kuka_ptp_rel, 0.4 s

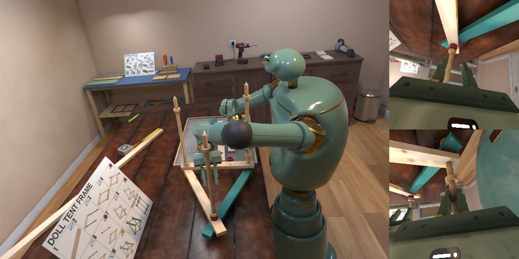R joints 70 17 -63 123 -114 91 133, 265 79 165, -35 61 -70, -87 -50 0, 15. L joints 125 34 -126 110 -139 141 -68, 421 314 159, -12 71 -70, -98 -18 -1, 34. Torso joints 339. Base. Camera 320 1083 825, 15 -87 -48, -99 -11 -12

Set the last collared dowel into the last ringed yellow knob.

R: PTP_REL {A1 -1.02, A2 0.61, A3 -0.83, A4 0.03, A5 -0.51, A6 -0.77, A7 -0.73}
R: GRIP(0.4)
